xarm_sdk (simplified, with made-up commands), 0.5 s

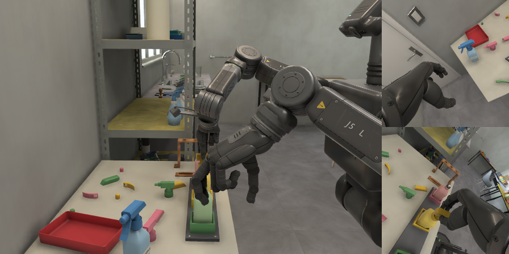R 467 -157 193, -1 -1 -100, 0 -100 1, 13, tips 15 32 124, 24 59 125, 7 61 126, -10 43 56, -22 42 51. L 430 330 292, 0 0 -100, -100 0 0, 68, tips 15 -5 124, 24 -88 125, 6 -89 125, -10 -40 66, -22 -39 59. Base. Camera 485 856 564, 2 -96 -26, -100 -2 0
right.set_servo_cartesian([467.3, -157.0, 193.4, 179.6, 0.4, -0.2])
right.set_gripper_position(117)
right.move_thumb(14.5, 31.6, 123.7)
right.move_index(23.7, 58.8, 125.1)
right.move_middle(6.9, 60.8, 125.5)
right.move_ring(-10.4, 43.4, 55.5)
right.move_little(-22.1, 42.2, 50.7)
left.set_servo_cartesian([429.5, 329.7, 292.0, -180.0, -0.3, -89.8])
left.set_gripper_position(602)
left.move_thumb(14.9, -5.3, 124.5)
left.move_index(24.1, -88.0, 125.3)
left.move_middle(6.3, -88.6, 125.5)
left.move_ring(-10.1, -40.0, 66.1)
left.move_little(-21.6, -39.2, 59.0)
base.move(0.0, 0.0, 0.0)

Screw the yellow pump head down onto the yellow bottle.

right.set_servo_cartesian([467.3, -157.2, 193.5, 179.7, 0.3, -4.2])
right.set_gripper_position(0)
right.move_thumb(16.8, 45.9, 119.4)
right.move_index(22.5, 52.0, 122.9)
right.move_middle(5.6, 52.6, 122.3)
right.move_ring(-10.6, 43.7, 55.4)
right.move_little(-21.7, 42.2, 50.6)
left.set_servo_cartesian([429.4, 328.6, 292.1, -179.9, -0.2, -89.8])
left.set_gripper_position(603)
left.move_thumb(14.9, -5.6, 124.5)
left.move_index(24.1, -88.1, 125.3)
left.move_middle(6.3, -88.8, 125.5)
left.move_ring(-10.1, -39.7, 65.6)
left.move_little(-21.4, -39.2, 59.0)
base.move(0.1, 0.0, 0.0)
